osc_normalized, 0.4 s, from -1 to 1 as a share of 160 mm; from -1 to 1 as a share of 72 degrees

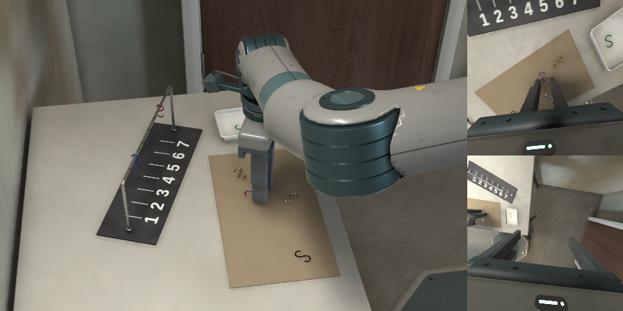R 557 -459 355, 0 0 -100, 0 -100 0, 128. L 541 -50 18, 0 0 -100, -40 -92 0, 26. Camera 703 870 927, -9 -74 -67, -99 13 -1

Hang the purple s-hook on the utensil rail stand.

[0.000, 0.000, 0.000, 0.000, 0.000, 0.000, -1.00, -0.001, 0.001, -0.023, 0.000, 0.000, 0.000, 0.60]
